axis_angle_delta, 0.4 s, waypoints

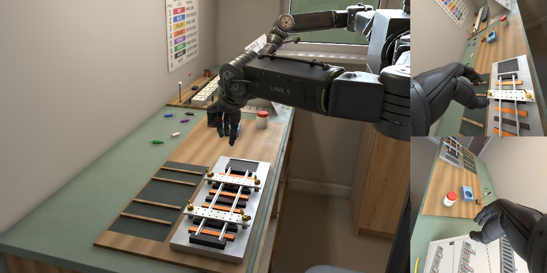R 455 -327 172, 0 0 -100, 57 82 0, 21, tips 12 22 104, 18 56 105, 3 56 105, -11 57 102, -23 58 91. L 453 301 173, 0 0 -100, -58 82 0, 36, tips 12 -15 105, 20 -63 105, 6 -64 105, -9 -34 55, -18 -33 50. Base. Camera 280 1048 514, 27 -87 -41, -96 -29 0

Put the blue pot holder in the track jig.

right position: 0.0 -0.1 0.0; rotation: 0.62 -0.30 -0.73 0.1; gripper: 2.1; thumb: 0.0 -0.1 0.0; index: 0.0 -0.1 0.0; middle: 0.0 0.0 0.0; ring: 0.0 0.0 0.0; little: 0.0 -0.1 0.0
left position: 0.0 -0.1 0.0; gripper: 3.6; thumb: -0.1 -0.1 -0.1; index: 0.0 0.0 0.0; middle: 0.0 0.0 0.0; ring: 0.0 0.0 0.0; little: 0.0 0.0 0.0
base: -0.3 -2.6 0.0
